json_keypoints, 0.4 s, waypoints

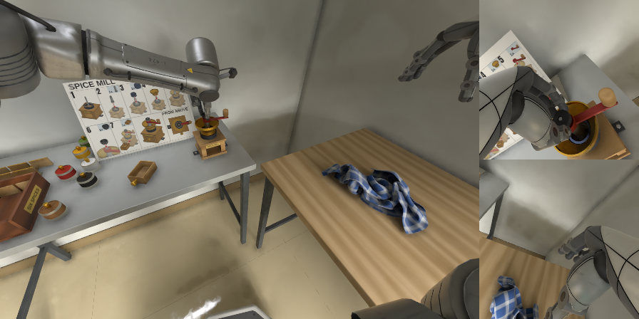R 442 -497 353, 0 0 -100, 100 0 0, 104, tips 9 -10 133, 25 112 135, 7 113 135, -11 113 131. L 749 -2 172, 0 0 -100, -96 -27 0, 20, tips 16 -32 134, 27 -68 135, 6 -68 135, -11 -45 62. Base. Camera 136 -18 490, 72 -13 -68, -18 -98 0
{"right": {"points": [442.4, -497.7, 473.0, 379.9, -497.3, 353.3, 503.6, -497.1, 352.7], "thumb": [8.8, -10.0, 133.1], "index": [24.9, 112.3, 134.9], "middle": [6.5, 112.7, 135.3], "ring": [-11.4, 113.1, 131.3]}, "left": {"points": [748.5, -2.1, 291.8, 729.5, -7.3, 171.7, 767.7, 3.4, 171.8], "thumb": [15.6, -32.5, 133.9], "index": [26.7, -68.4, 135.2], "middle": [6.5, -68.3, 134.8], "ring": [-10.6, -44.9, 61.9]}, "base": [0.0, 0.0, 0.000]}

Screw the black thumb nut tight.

{"right": {"points": [442.7, -497.1, 473.1, 380.2, -496.8, 353.4, 503.9, -496.6, 352.8], "thumb": [8.8, -9.9, 133.1], "index": [24.9, 112.2, 134.9], "ring": [-11.4, 113.0, 131.4]}, "left": {"points": [749.7, -1.3, 291.7, 737.1, -0.1, 171.7, 761.6, -3.3, 171.7], "thumb": [19.6, -70.5, 116.9], "index": [22.2, -48.7, 127.5], "middle": [5.8, -51.2, 126.5], "ring": [-10.6, -45.4, 60.8]}, "base": [0.0, 0.1, 0.000]}
